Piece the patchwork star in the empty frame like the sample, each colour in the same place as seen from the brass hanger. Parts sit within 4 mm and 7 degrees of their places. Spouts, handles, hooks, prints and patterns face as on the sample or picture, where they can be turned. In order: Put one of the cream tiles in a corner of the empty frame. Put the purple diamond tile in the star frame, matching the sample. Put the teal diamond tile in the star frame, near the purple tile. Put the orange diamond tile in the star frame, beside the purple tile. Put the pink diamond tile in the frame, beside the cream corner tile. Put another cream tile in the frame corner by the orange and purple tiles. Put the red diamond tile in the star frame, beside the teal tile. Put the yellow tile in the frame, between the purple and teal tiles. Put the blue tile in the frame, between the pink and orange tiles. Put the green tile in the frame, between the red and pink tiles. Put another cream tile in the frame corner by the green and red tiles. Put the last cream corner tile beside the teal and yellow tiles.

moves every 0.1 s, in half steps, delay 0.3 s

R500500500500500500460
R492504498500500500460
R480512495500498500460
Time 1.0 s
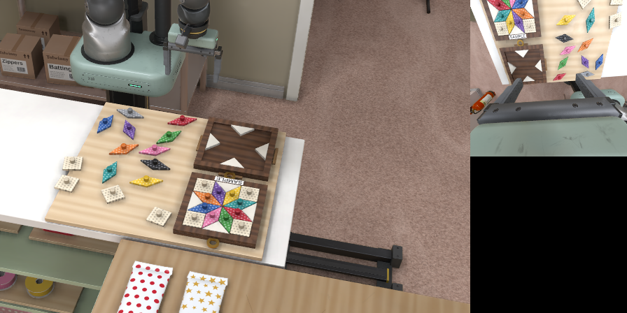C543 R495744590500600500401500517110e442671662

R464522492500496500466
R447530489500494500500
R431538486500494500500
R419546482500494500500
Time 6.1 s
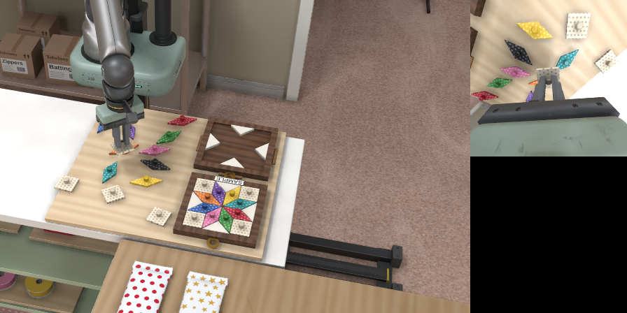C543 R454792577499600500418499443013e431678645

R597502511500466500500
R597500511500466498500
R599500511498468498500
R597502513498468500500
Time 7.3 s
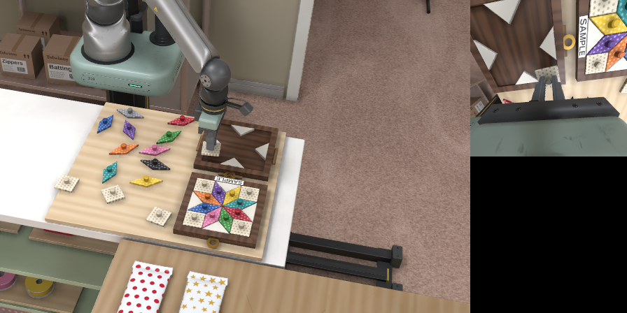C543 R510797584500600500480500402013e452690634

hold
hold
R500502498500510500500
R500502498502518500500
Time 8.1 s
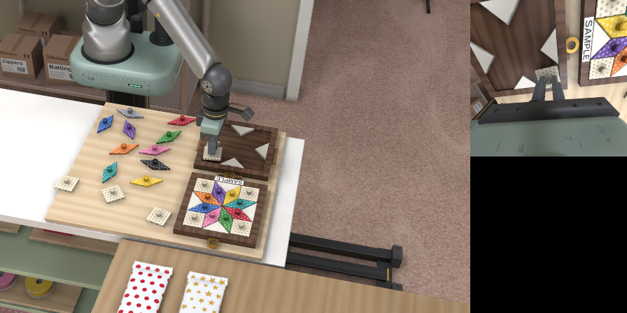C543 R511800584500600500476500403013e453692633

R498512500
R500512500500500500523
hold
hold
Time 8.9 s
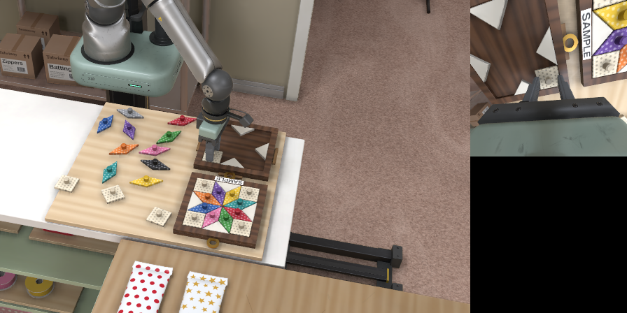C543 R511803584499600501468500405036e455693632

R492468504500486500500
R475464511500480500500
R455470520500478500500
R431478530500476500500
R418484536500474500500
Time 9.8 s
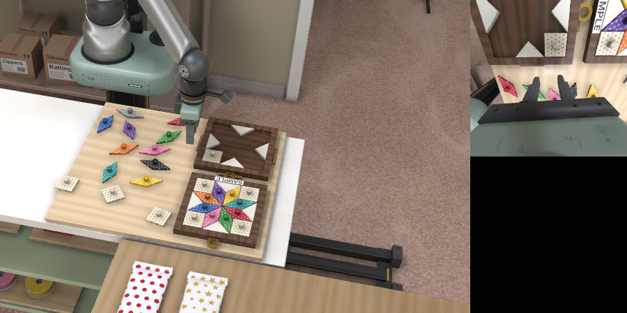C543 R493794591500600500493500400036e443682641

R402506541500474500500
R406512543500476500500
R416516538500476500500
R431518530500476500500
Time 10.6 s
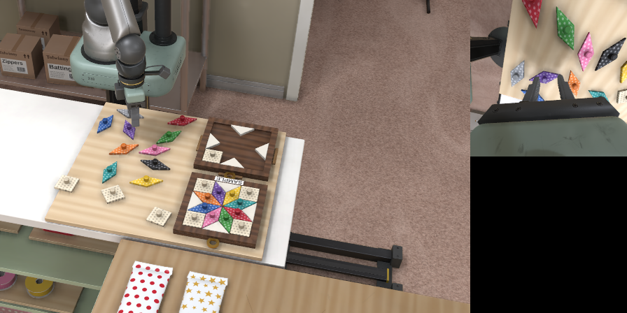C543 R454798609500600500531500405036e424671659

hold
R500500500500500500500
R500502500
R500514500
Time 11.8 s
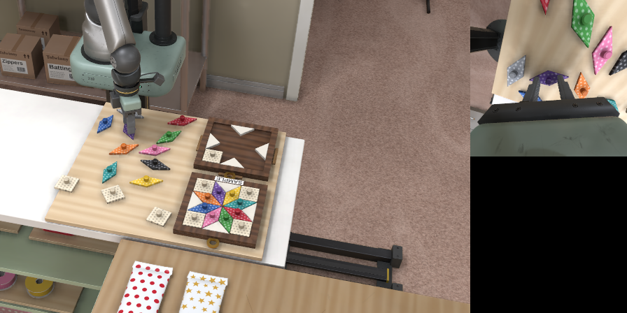C543 R452806610500600500537500407036e423673653

R500500500500500500500
hold
hold
hold
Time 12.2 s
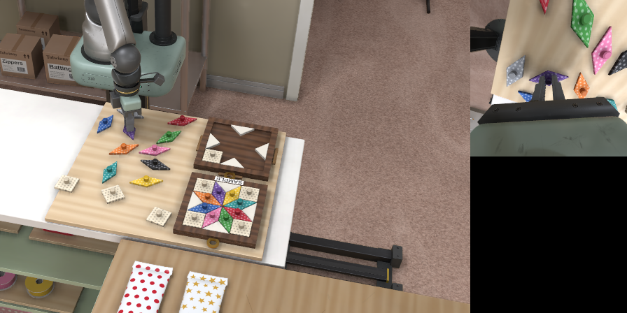C543 R452806610500600500537500407013e423673653

R500482500
R506462500500502500500
R522454501500504500500
R542456498500504500500
R564462497500504500500
R584468496500504500500
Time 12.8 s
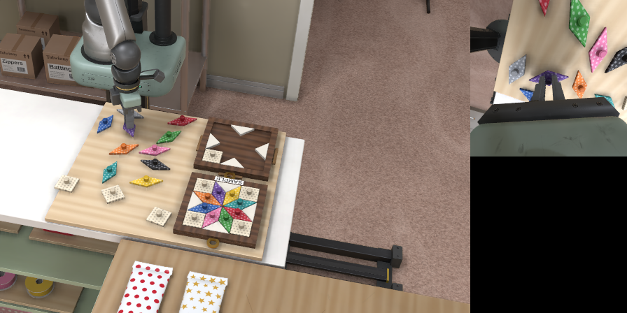C543 R452802610500600499536500407013e423671657

R596482495500506500500
R604494497
R606500496500504500500
R604500495500506500500
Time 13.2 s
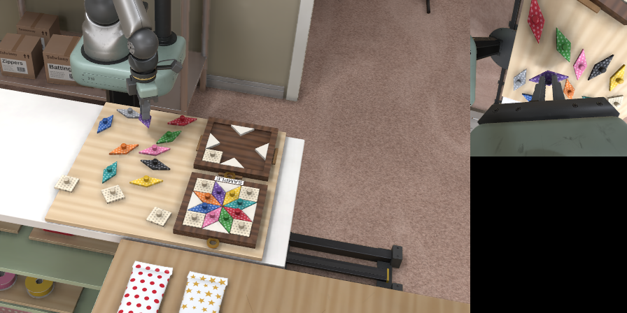C543 R466793609500600499533500406013e427670660

R604500495500506498500
R604502495500504498500
R604502497500504500500
R602502497500504500500
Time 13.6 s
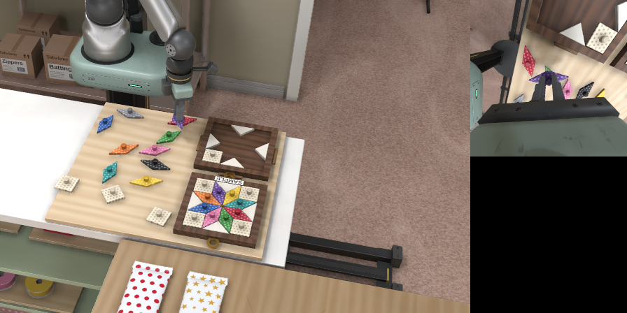C543 R489792608499600500529500404013e436675652

R590508497500504498500
R572516496500506498500
R550522497
R532526498500504500500
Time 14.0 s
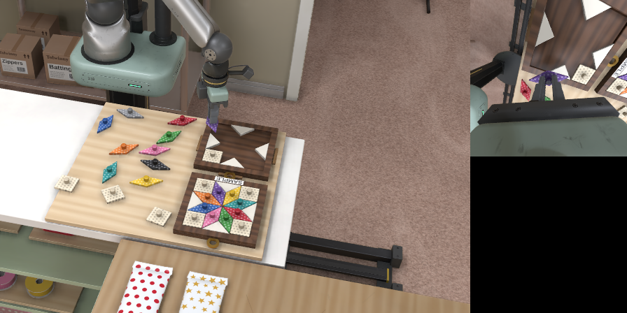C543 R512792607499600500526500403013e448682644

R516524499
R504522500
R500512500
hold
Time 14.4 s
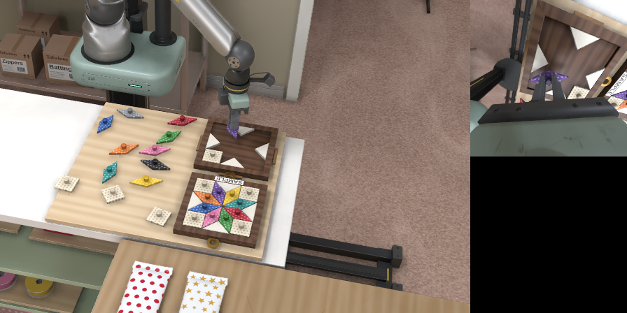C543 R524797607499600500522500403013e457688640

R500500500
hold
hold
R500506500
R500514500498502498500
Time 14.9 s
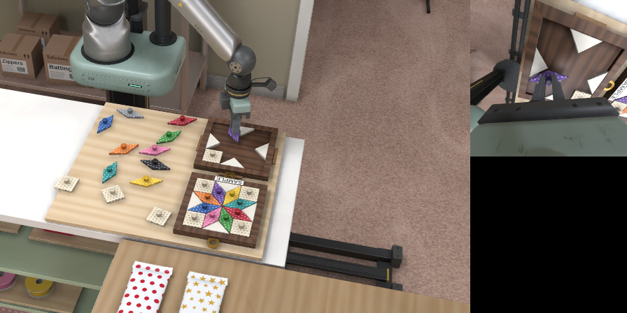C543 R525800607500600500522500402013e458689638

R500516500
R500512500500500500523
R500508500
hold
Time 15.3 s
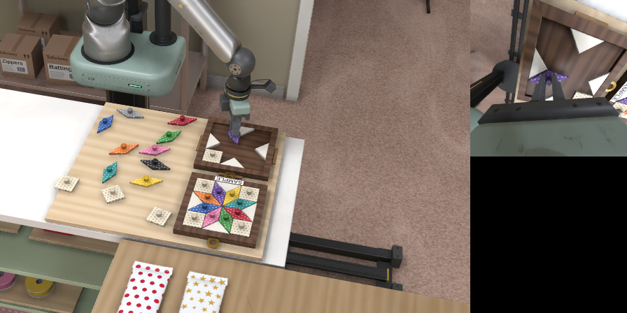C543 R525802607500600499521499402013e459690638

hold
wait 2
R498482498500504500500
R492468494500508500500
R473466487500510500500
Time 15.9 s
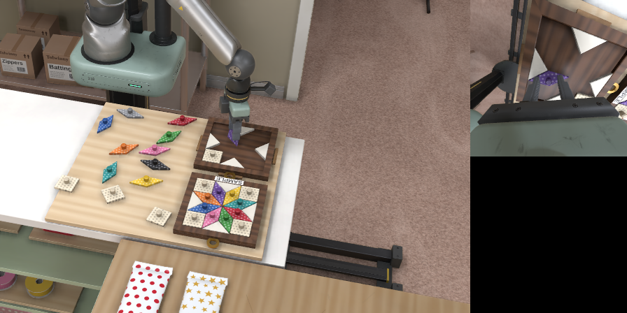C543 R525803607500600500521500402036e459690638

R455470478500514500500
R434476467500514500500
R418484460500514500500
R407492455500516500500
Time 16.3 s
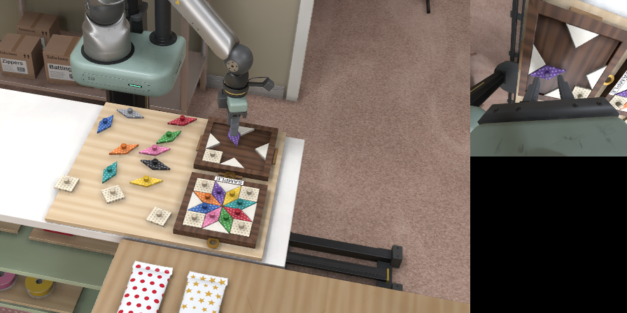C543 R522798605500600499516499401036e456687640

R403498453500514500500
R403500451502514500500
R403500451500516500500
R403500453500516502500
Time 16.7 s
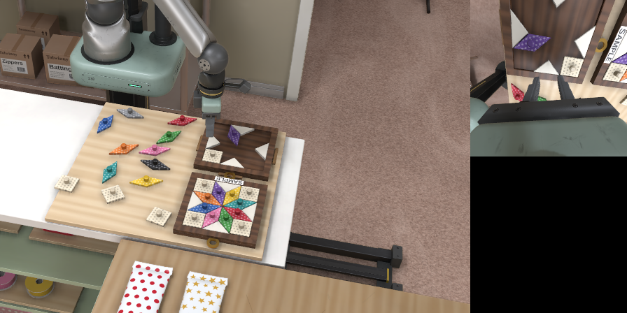C543 R505794597500600499505499400036e446683641

R403500453500514502500
R403500451500514500500
R403500453500514500500
R403506453500514500500
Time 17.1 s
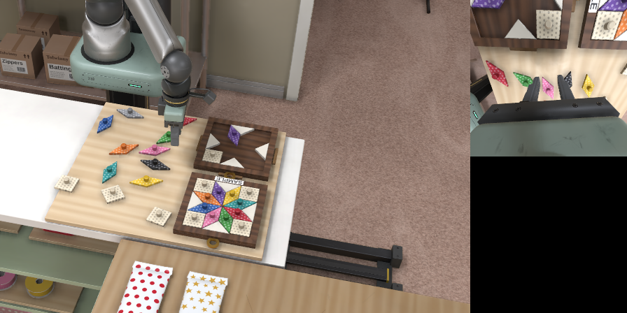C543 R483794586500600500493500400036e436681641

R405512453500516500500
R416516458500516500500
R430518466500514500500
R451520477500512502500
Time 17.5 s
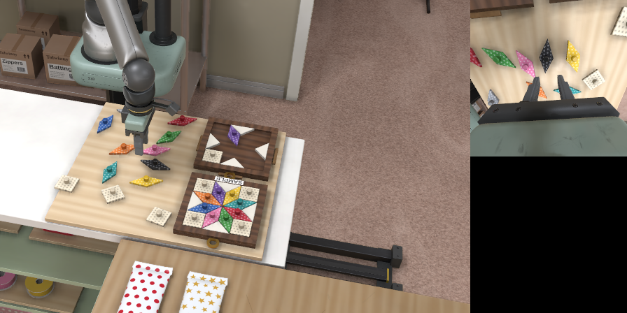C543 R461795575500600500482500402036e427681639

R471518485500510502500
R488512493500506500500
hold
hold
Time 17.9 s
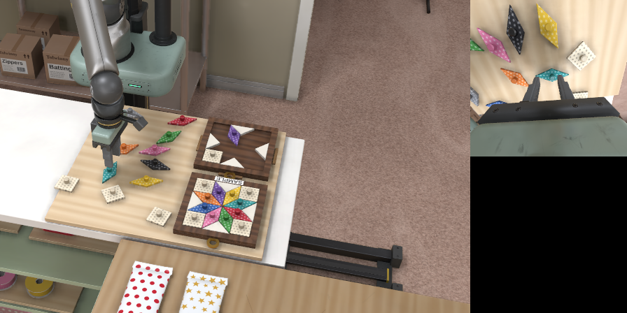C543 R446799568500600500472500404036e421685635

hold
hold
R500514500
R500526500
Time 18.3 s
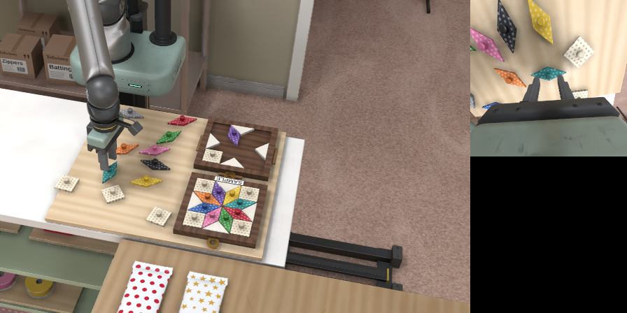C543 R444800567500600500469500405036e420686634

R500526500
R502520502
R502512500
hold
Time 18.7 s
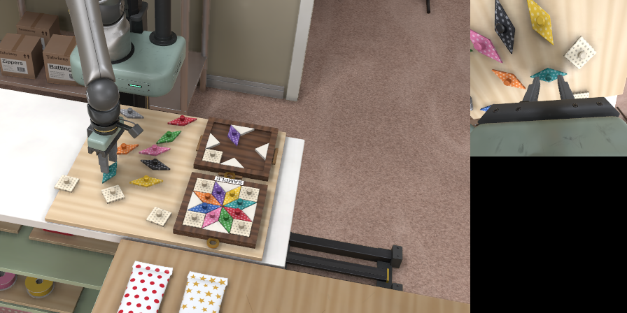C543 R444803567500600500469500405036e421687632

hold
R500500500498500500464
hold
hold
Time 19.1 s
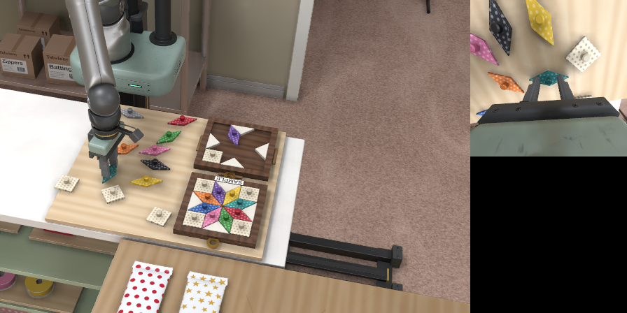C543 R444806567500600500469500405036e421688631

hold
hold
hold
R500480500500504500500
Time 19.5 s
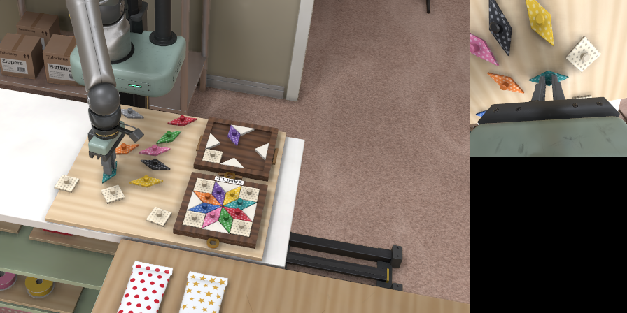C543 R444806567500600499469500405013e421688631

R504462502500510500500
R522456509500516500500
R543458514502522500500
R563460521502526500500
R580466528500526500500
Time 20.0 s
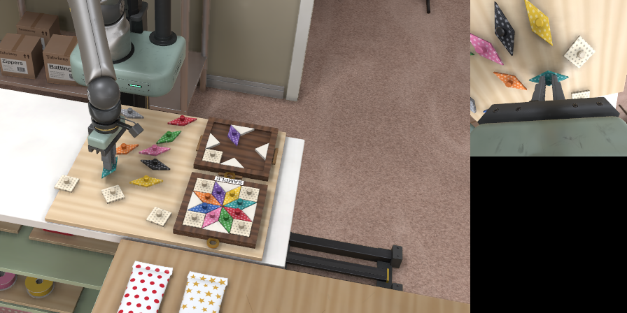C543 R445800567500600499464499407013e421686633

R594482533500526500500
R600494533500526500500
R602500533500524500500
R602500535500524500500
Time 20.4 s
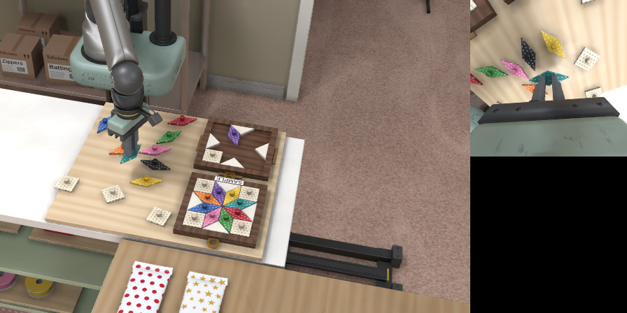C543 R461792572500600499447499416013e428682639

R600502535500526500500
R600502533500526498500
R602500533500526498500
R602500533500526500500
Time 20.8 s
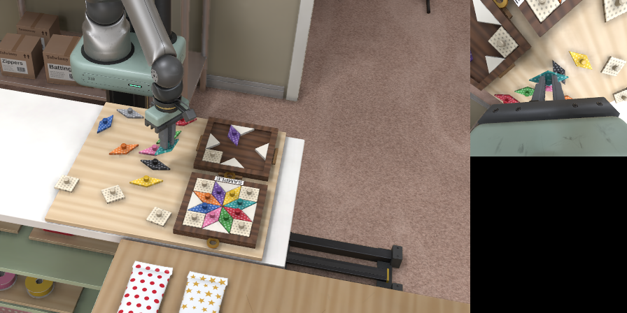C543 R483792580499600500431499428013e440681641

R602500533500526500500
R602500535500526498500
R600500535500524498500
R598502533500524500500
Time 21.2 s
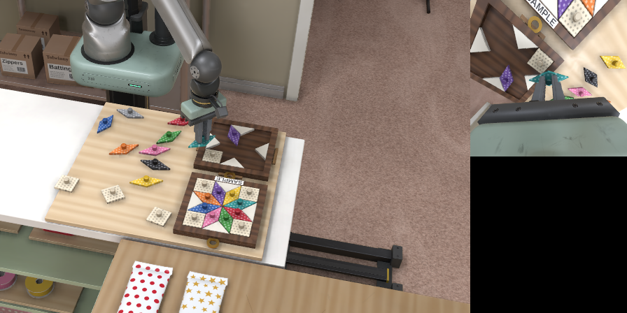C543 R506792587499600500418499443013e452684642

R588508527500526500500
R571514524500526500500
R549522515500524500500
R531526510500522498500
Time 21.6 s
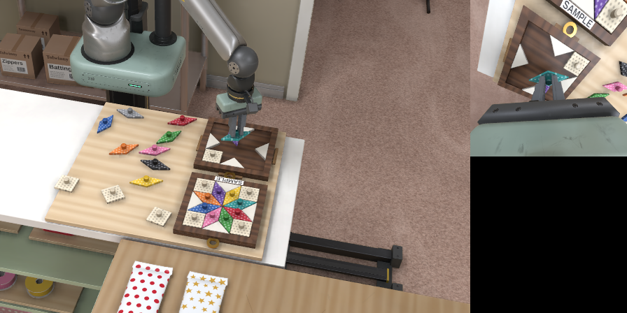C543 R528793595500600500408500460013e465689643

R514526505500514498500
R504522502
R500512498500502500500
R498504500
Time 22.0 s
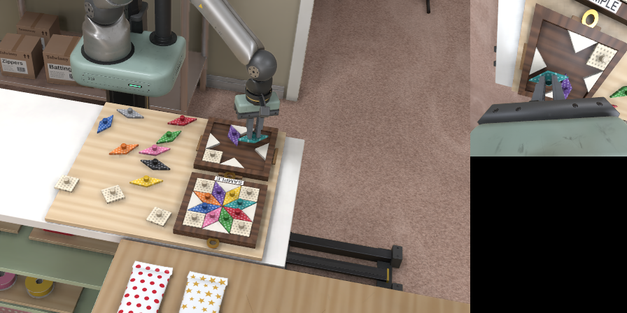C543 R538798598500600500403500477013e474694644

hold
R500500500
hold
R500506500
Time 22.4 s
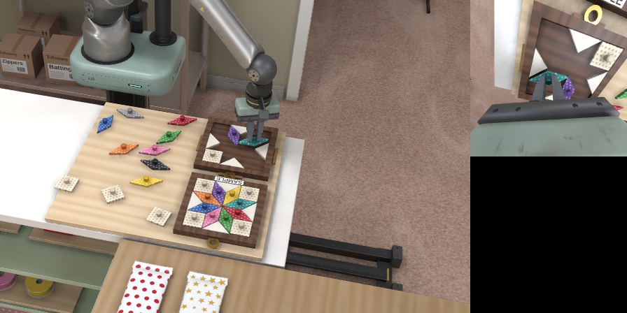C543 R538800598500600500402500479013e475695644

R502514500
R502516500
R500512498498498500523
hold
R500502500500500500500
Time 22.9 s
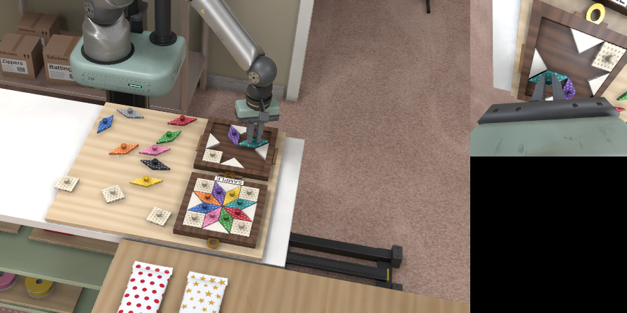C543 R538802598500600500402500479013e475696643

hold
hold
hold
R498484500500498500500
R492468500500496500500
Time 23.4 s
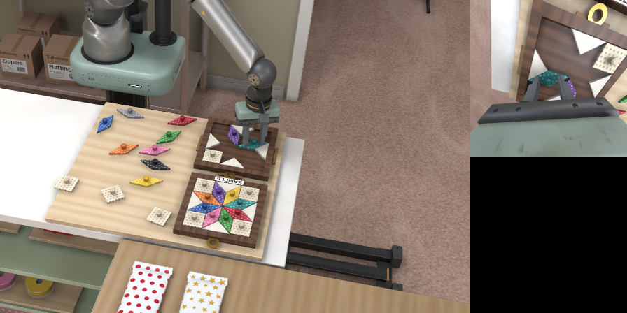C543 R538803598500600499402500478036e476697643

R472464497500494500500
R450470495500492500500
R427476492500492500500
R411484491500492500500
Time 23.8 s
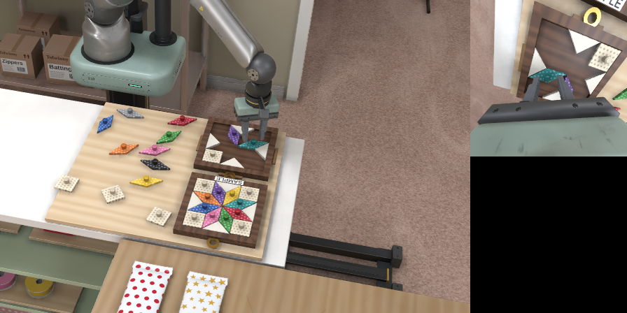C543 R537799598500600499403500476036e474695644

R401492489502492500500
R395498490502492500500
R395500490500492502500
R395500492500492502500
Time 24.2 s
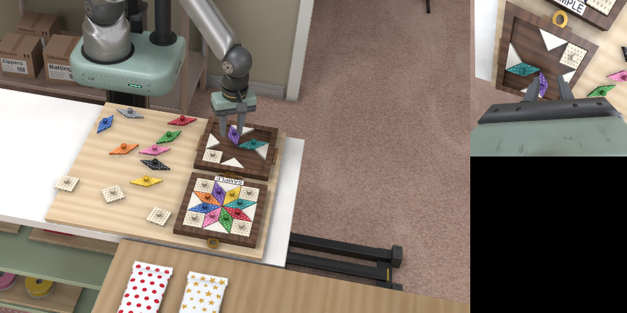C543 R520794596500600499405500470036e464687646

R395500490500492500500
R393500490500492500500
R395500490500492500500
R395500490500492500500
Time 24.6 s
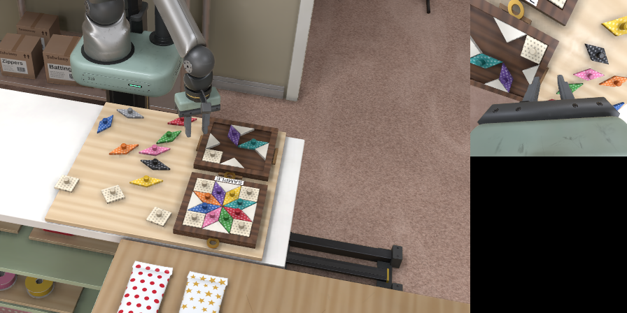C543 R496794594500600500407500464036e451680648

R393504490502492502500
R397510489502492502500
R409516491500492500500
R423520492500492500500
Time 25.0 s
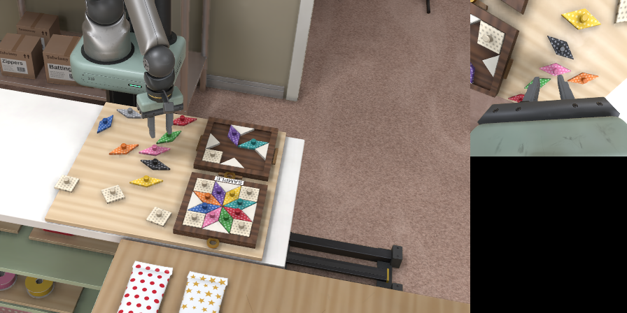C543 R472794592501600500409500458036e440676650

R448520495500494500500
R470520498500494500500
R486512499
hold
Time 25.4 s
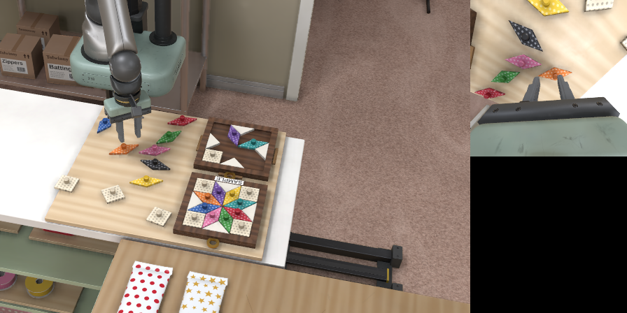C543 R453798590501600500412501452036e432675650

hold
hold
R500514500
R500526500500500502500
R500526500
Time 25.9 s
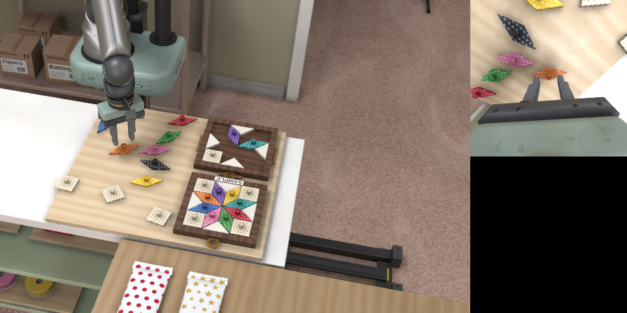C543 R451800589501600500413501450036e430676648

R500520500
R500512500
hold
hold
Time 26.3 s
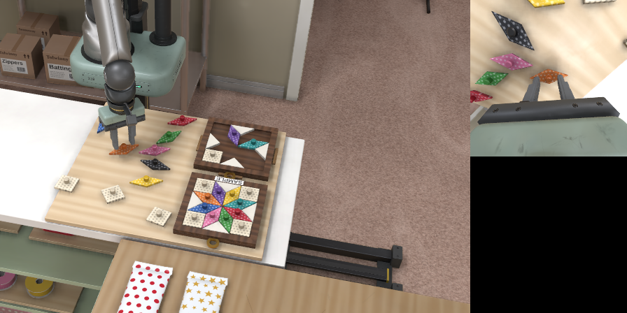C543 R451804589500600500413500450036e431677645

R500500500500500500464
hold
hold
hold
